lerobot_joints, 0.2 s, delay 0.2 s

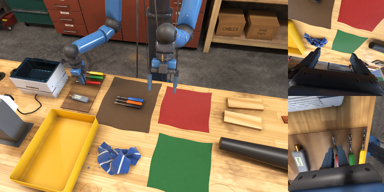R joints 29 4 95 0 -99 -120, 416 -402 911, 0 0 -100, -100 -1 0, 17. L joints -16 25 105 -8 -103 12, 618 91 1145, 47 0 -88, 0 100 0, 94. Torso joints 817. Camera 1181 131 1799, -61 -13 -78, -16 99 -4
{"right_j1.pos": 28.9, "right_j2.pos": 4.4, "right_j3.pos": 94.6, "right_j4.pos": -0.2, "right_j5.pos": -99.1, "right_j6.pos": -119.7, "right_grip.pos": 18, "left_j1.pos": -16.0, "left_j2.pos": 24.6, "left_j3.pos": 105.5, "left_j4.pos": -7.5, "left_j5.pos": -102.9, "left_j6.pos": 12.4, "left_grip.pos": 100, "t1.pos": 816.6}

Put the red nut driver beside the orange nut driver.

{"right_j1.pos": 28.9, "right_j2.pos": 4.4, "right_j3.pos": 93.3, "right_j4.pos": -0.2, "right_j5.pos": -97.8, "right_j6.pos": -119.7, "right_grip.pos": 0, "left_j1.pos": -16.0, "left_j2.pos": 24.6, "left_j3.pos": 105.5, "left_j4.pos": -7.6, "left_j5.pos": -102.9, "left_j6.pos": 12.4, "left_grip.pos": 100, "t1.pos": 816.6}
